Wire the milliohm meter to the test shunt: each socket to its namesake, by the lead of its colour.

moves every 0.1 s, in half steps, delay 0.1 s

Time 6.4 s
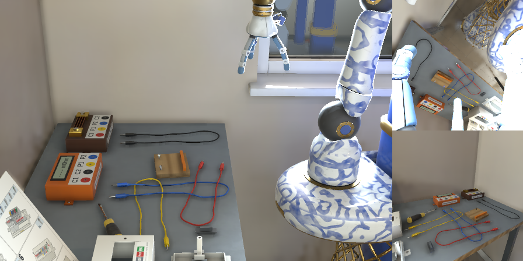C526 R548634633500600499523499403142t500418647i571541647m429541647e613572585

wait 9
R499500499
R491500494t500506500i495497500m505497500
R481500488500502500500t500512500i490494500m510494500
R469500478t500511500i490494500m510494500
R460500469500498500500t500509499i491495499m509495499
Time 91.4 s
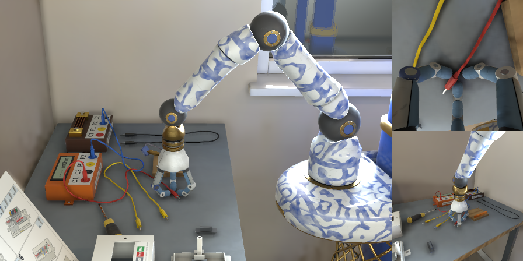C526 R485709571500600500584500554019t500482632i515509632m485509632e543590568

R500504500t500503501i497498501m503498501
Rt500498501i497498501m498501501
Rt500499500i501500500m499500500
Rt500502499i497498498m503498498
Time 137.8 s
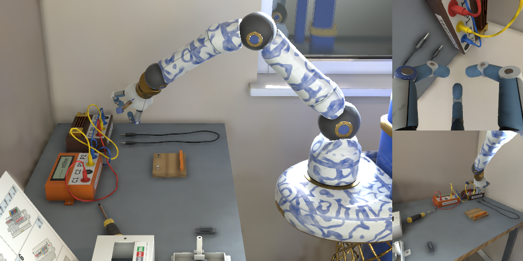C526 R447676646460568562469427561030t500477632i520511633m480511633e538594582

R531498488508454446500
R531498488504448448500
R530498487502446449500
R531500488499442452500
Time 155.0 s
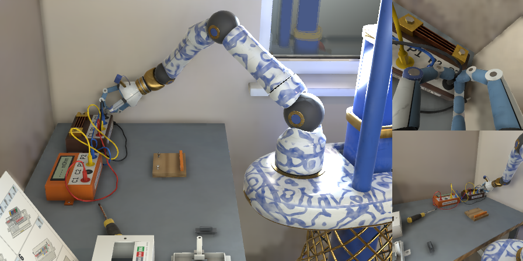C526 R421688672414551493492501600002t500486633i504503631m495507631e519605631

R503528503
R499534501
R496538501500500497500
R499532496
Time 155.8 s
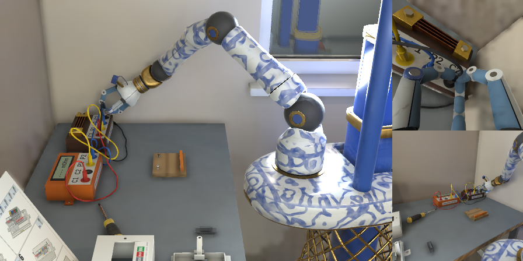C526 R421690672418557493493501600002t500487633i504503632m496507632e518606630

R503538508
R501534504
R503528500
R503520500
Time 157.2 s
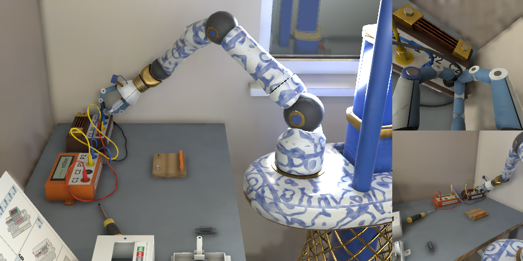C526 R421689672419558493492501600011t500484632i510506631m490508631e518605630

Ri501501501m497499501
Rt500501500
Rt500501500
R503498500
R514486500500504500500
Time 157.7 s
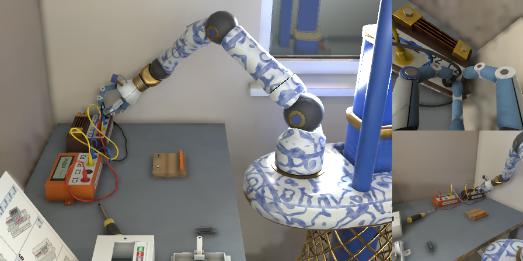C526 R421689672419558494492500600019t500483632i515509633m485508633e518605630

R528474500503510500500
R538464498520514500500
R540462494535514498500
R537464488545514494500
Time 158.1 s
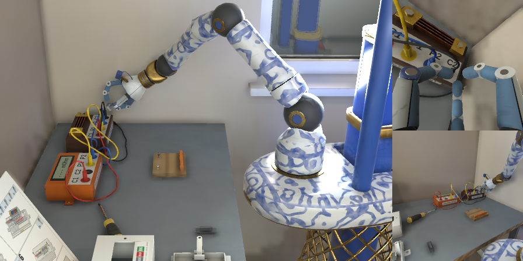C526 R427683672419558505500491600019t500483632i515509633m485508633e522599626

R531472483547514489500
R525478477548514482500
R519482471548512474500
R514484466545508460500
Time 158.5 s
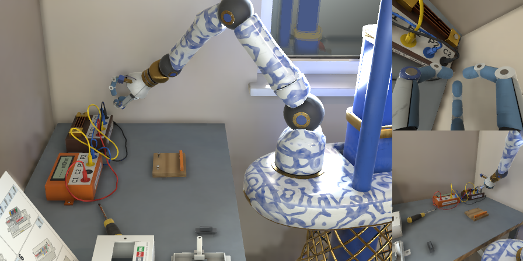C526 R434678670426559532506459591019t500483632i515509633m485508633e526589611

R509486462539506449500
R508488463530502443500
R507490465522496440500
R508492466510488438500
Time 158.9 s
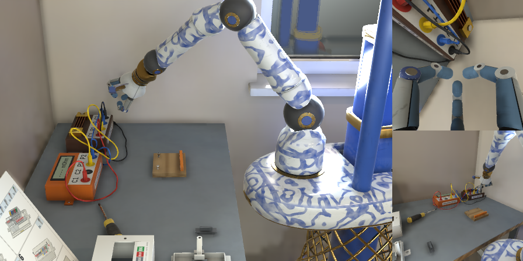C526 R437676662450571549488438578019t500483632i515509633m485508633e526586598

R508498460499480435500
R509510459489470436500
R509524462482460441500
R508534469478450451500
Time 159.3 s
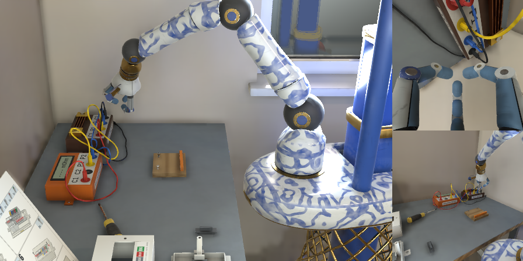C526 R440677654478588542449453572019t500483632i515509633m485508633e526588606

R507540473477442461500
R507544479476438468500
R505546480476436473500
R505552483474434478500
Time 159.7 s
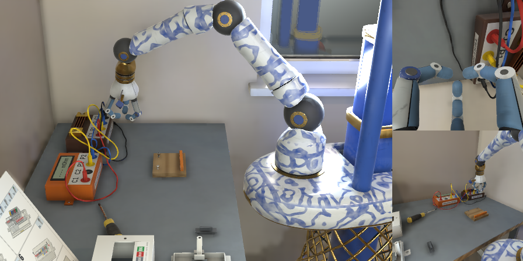C526 R442686648491597521414482548019t500483632i515509633m485508633e521594616

R505554486474434481500
R504550490479440485500
R501544493484448490500
R500534497491462494500
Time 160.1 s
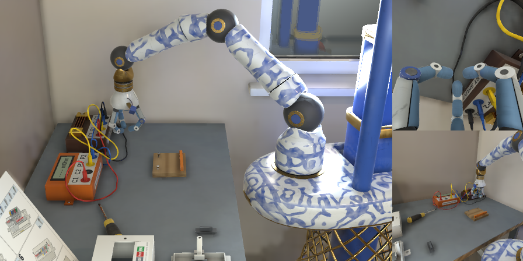C526 R443696644499600503400499507019t500483632i515509633m485508633e518603626

R500528500497476500500
R500514500
hold
hold
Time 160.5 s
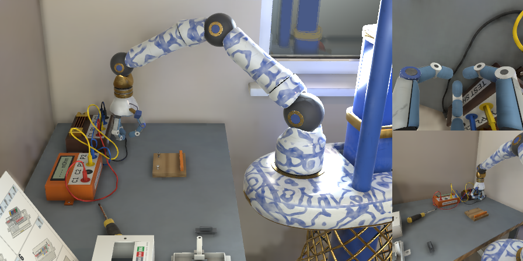C526 R443701644500600500400500491019t500483632i515509633m485508633e517607630

R495512514t500496501i503501500m497502500
R488524527
R488530530t500497500
R493528521
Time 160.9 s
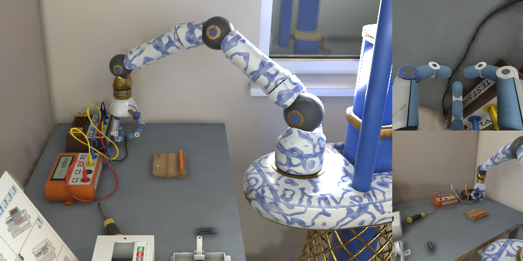C526 R442704648500600500400500492024t500479633i517510633m482510633e515610631

R497526511500500500500
R497524506
R499514501
hold
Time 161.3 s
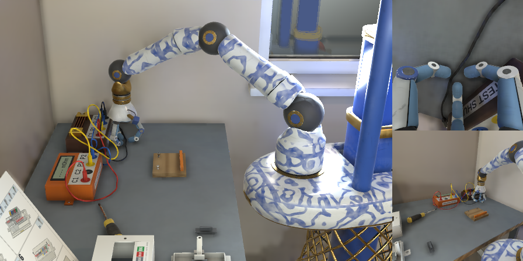C526 R441709650500600500400500492025t500479632i518510632m482510632e513614632

hold
R500502500t500505500i496498500m504498500
R500498500
Rt500505500i496498500m504498500
Rt500504500i496498500m504498500
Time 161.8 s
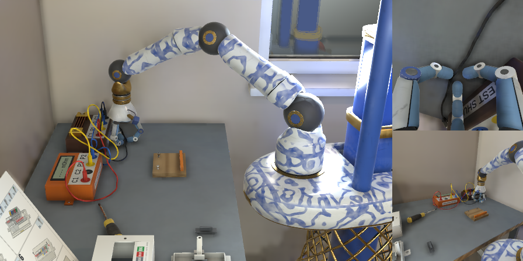C526 R441709650500600500400500492018t500483632i515508632m485508632e513614632

Rt500503500i496498500m504498500
Rt500503500i496498500m504498500
Rt500504500i496498500m504498500
Rt500504500i496498500m504498500
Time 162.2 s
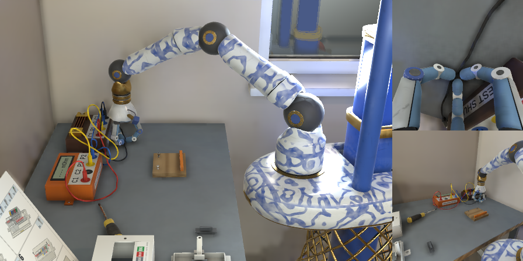C526 R441709650500600500400500492009t500487632i511506632m489506632e513614632

Rt500504500i496498500m504498500
R500498500t500504500i496497500m504498500
R500492500t500505500i495497500m505497500
R500488500t500506499i495497499
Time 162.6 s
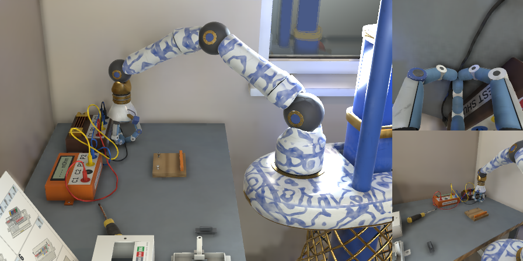C526 R441708650500600500400500492002t500491634i508505634m493505633e513614632

R501484499t500502499i499499498m505496499
R500484500t500503497i496497496m503498497
R501488501t500506495i492495494m507496494
Rt500509494i489493492m510494491
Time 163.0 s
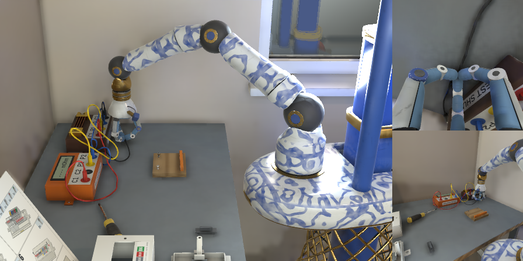C526 R441705650500600500400500492001t500491634i508505634m493504635e514613632

Rt500510493i487493491m512493490
hold
hold
hold
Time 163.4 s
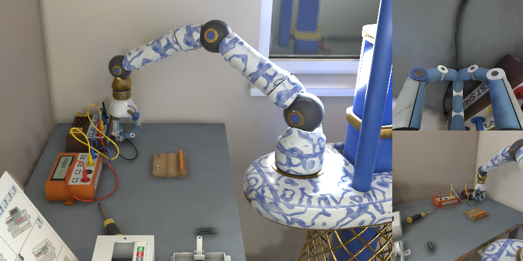C526 R441705650500600500400500492000t500492634i507504634m493504635e514612632

R503500489
R507498476e506488497
R512496462500506500500e510478490
R516494452500514500500e510472481
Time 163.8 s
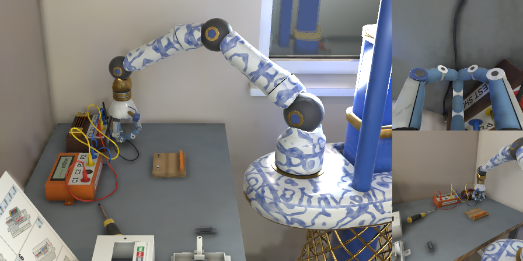C526 R442705647500600500400500492000t500492634i507504634m494504635e515611631

R519494443500522500500
R520496436499528499500
R522498435499532499500
R522500435500532500500
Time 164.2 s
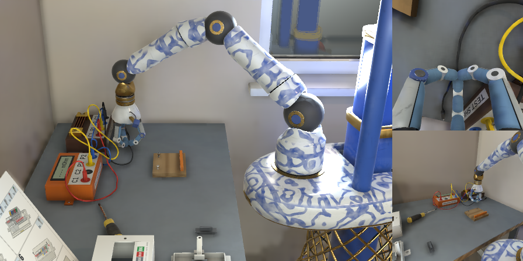C526 R446704635500600500400500509000t500492634i507504634m494504635e517604626

R522500435500526500500
R522500437499518499500
R518502445
R515502453
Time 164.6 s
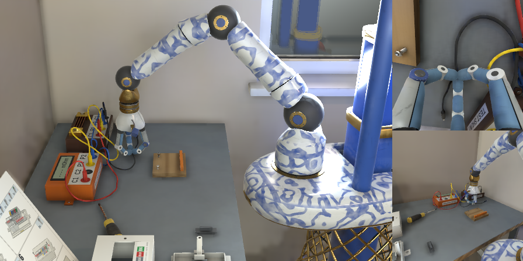C526 R451704621500600500403500526000t500492634i507504634m494504635e518599619

R511502466500500500500
R510502476
hold
R501500496
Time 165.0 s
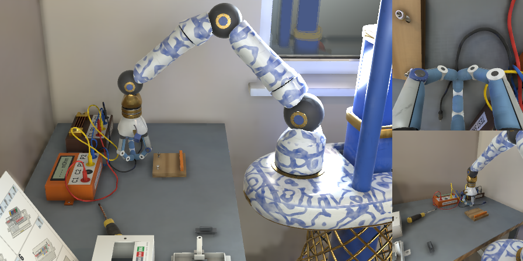C526 R453705615500600500403500526000t500492634i507504634m494504635e519596615

hold
hold
Rm511493490
R500502500t500504495i494497494m505496493
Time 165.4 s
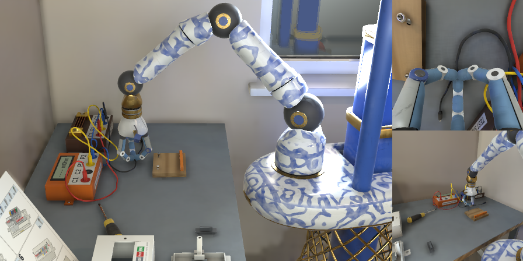C526 R453705615500600500403500526000t500492634i507504634m494504635e519596615

R500504500t500493498i505503497m495502497
Rt500486499i512507498m487507498
R500502500t500485501i513508500m486508500
Rt500491500m490506501
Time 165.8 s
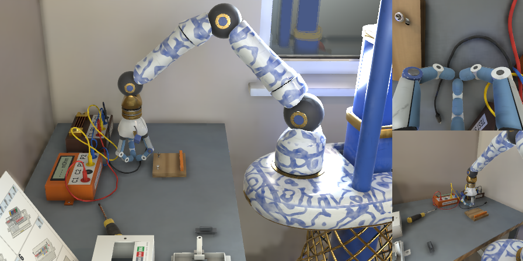C526 R453706615500600500403500526016t500483633i513508631m487508632e519596615

hold
hold
hold
hold
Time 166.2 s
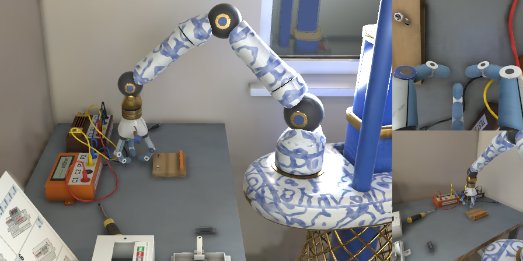C526 R453706615500600500403500526030t500477632i520512632m480512633e519596615

R499480501500502500500
R500462508500504500500
R505454535500510500500
R509460568500518500500
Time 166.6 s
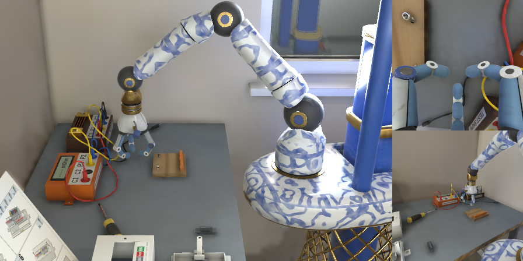C526 R453701616500600500404500528031t500477632i520512632m480512633e520595615

R511470595500526500500
R511482606500528500500e515504542
R511492612500528500500
R513498616500528500500
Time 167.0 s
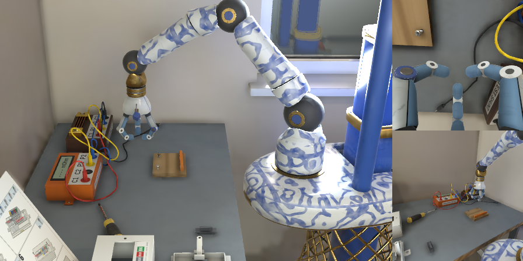C526 R455695635500600500410500544031t500477632i520512632m480512633e524594620

R513506613500528500500
R511512609501526499500
R511516597501522499500
R510520582501520501500
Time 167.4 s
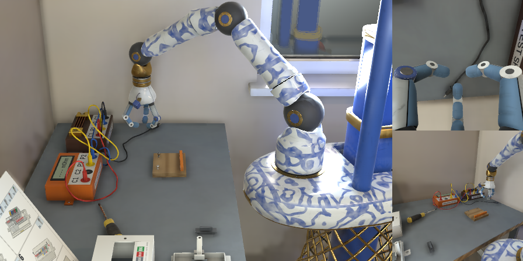C526 R457697659501600499421501561031t500477632i520512632m480512633e524598630

R508520555501514501500
R505518532501508501500
R500512514
hold
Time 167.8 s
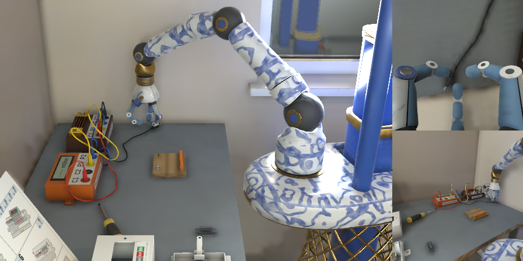C526 R459701669500600499427500568031t500477632i520512632m480512633e523603635

hold
R501498499
R501500501
R510510513500498500500
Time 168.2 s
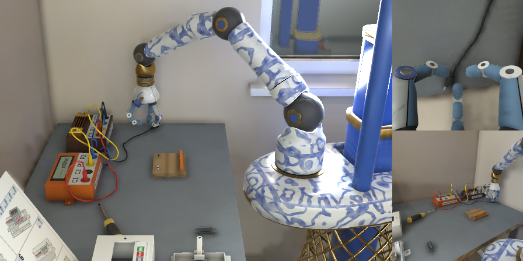C526 R459701669500600500427500568031t500477632i520512632m480512633e523604635

R516522524500494500500
R517528525500494500500
R512528520
R506526511
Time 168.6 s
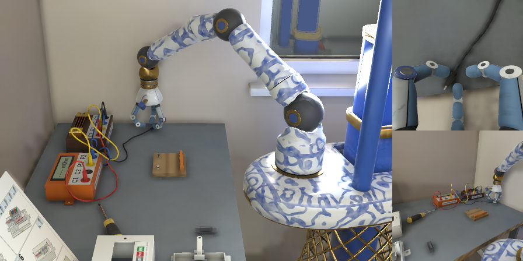C526 R461706673500600500424500565031t500477632i520512632m480512633e524605638

R503522506
R501514501
hold
Rm500500501
Rt500500501
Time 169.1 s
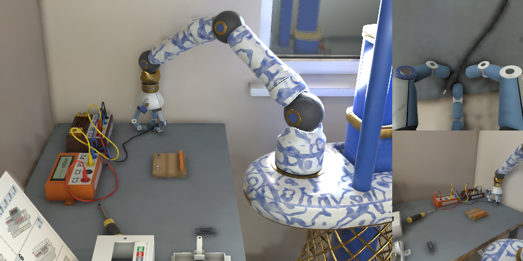C526 R462709675500600500424500565030t500477632i520512632m480512632e523607639

Rt500503501i498499501m501499501
Rt500505501i496498501m503498501
Rm504498500
Rt500503500i496498500m504498500
Rt500503500i496498500m504498500
Ri496498500m504498500
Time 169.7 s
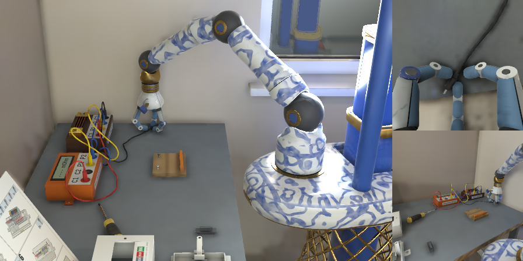C526 R462709675500600500424500565021t500482632i516510632m484510632e523607639

Rt500503501i496498501m503497501
Rt500498501i496498501m499500501
Ri496497500
R500506500t500497500i496497500
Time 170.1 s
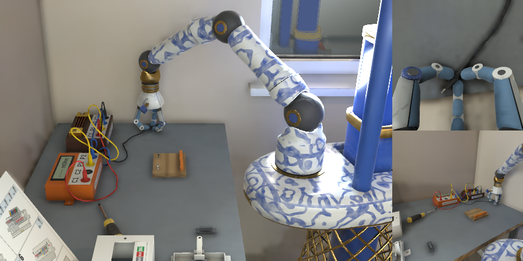C526 R462709675500600500424500565014t500484633i512507633m487508633e523607639

Rt500502499i499499499m502498499
Rt500505498i496498497m506497497
Rt500507497i494497495m509495495
Rt500506497i494496495m508495495
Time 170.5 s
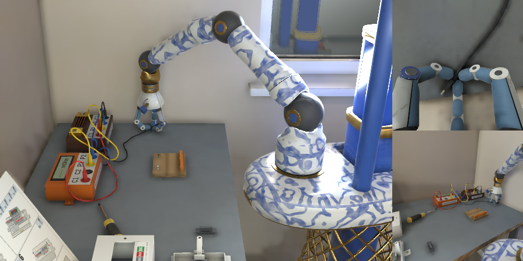C526 R462709675500600500424500565011t500484631i509505631m488508631e523607639

Rt500505498i495497496m506495496
Rt500505498
Rm505495497
R499502501t500506498i497497498
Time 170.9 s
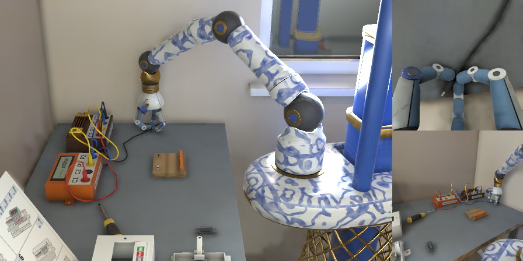C526 R462709675500600500424500565005t500486631i505504629m492507630e523607639

hold
hold
R500502500
hold
R500500500
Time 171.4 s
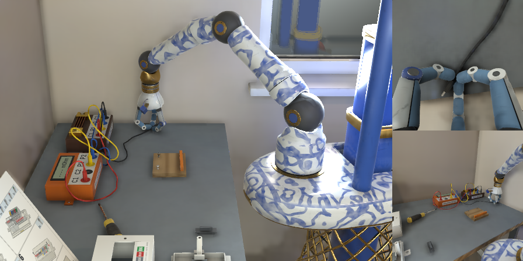C526 R462709675500600500424500565004t500486631i505504629m492507630e523608639

R500494500i496496497m506495496
R500484500
R500470500t500505498i498498499m503496498
R500464500
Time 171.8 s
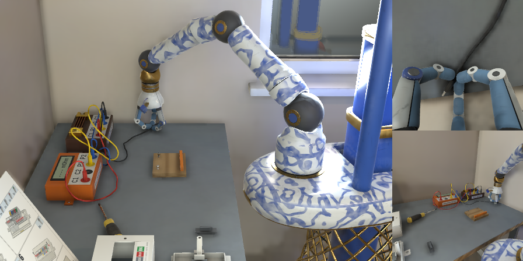C526 R462708675500600500424500565004t500486632i505504630m492507631e524607639

R500476500
Ri497497498m504495497
R500498500
hold
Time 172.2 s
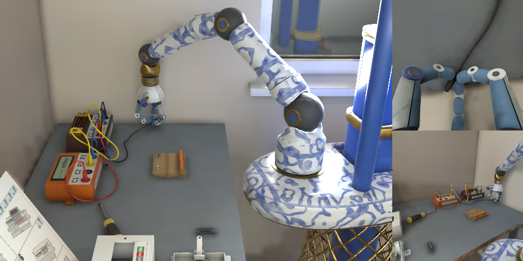C526 R462703675500600500424500565005t500486632i505504630m492507631e525605638

R499496499t500507497i496497497m505494496
R496484490t500510494i492494493m509492492
R495464479m510492492
R492436465501508501500t500510494i491494493e517466474
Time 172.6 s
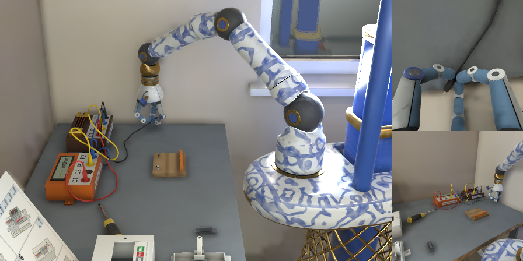C526 R462702674500600500424500565004t500487633i505504630m492507631e525604637

R487416454503516506500e524452461
R485404441509524517500e540430441
R485402429513530530500i491493492
R483412414513532541500m510491492
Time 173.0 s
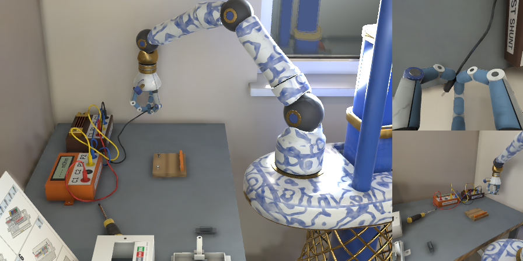C526 R459686665494600503432494573003t500487633i505504631m493507631e530594629

R479430401509530548500
R476456390504528554500
R474474386499526558500
R474490386494522561500t500511493i490493491m511491491
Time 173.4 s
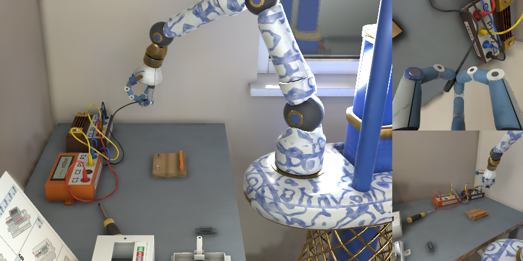C526 R454671646464592515456469584003t500487633i505504631m493507631e545578611

R475500391489516560500t500512492i489492490m512490490
R476506396482512558500t500514491i487491488m514489488
R476508396478506554500t500514490i486491487m514489487e492500459
R476508401477500553500e476506476
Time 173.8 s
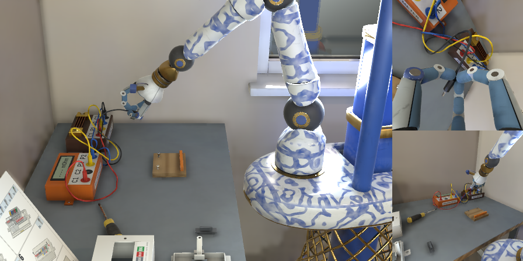C526 R448670623431571516483462591003t500488633i505504631m493507631e552574598

R475508400474494553500m515489487e456514491
R473508401471486553500t500512493i489492490m512490490e435524501
R466510397471476550500t500509495i492494493m509492493
R456516396475468546500t500507497i495496496m505494496
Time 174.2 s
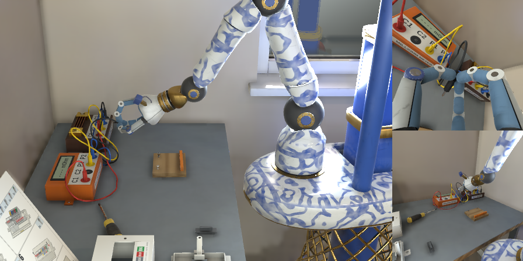C526 R442671602410542503492476597002t500488632i504504631m493507631e544577595

R445524402484466543500t500505498i498497498m503495498
R435534426491472535500
R433538454493480524500t500507496i496496496m505494496
R445532480496490513500i495495495m506494495
